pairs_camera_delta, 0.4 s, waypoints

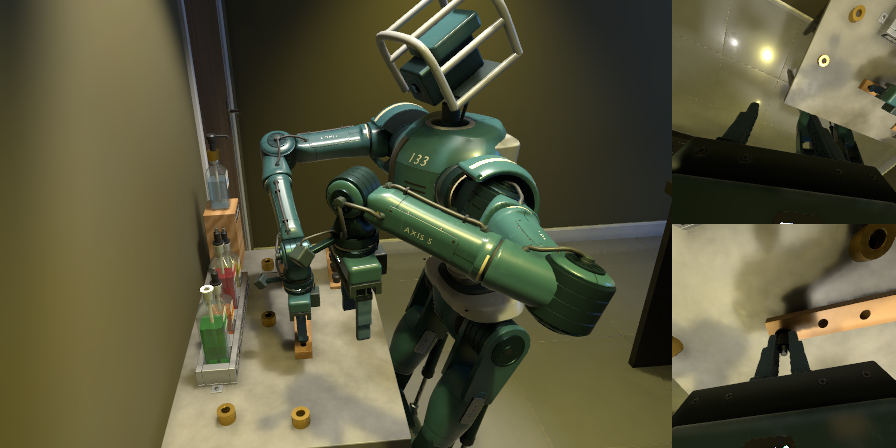R -78 249 1219, 4 90 44, -8 -44 89, 14. L 31 143 820, 3 90 44, -25 -42 87, 68. Base. Camera 821, -3 -89 -45

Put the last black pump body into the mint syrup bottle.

R: position x=-69 y=-96 z=-69 rotation rx=+0.1 ry=+0.0 rz=+0.0 grip=-14 | L: position x=+0 y=+0 z=+0 | base forward=+0 left=+0 turn_left=+0.0
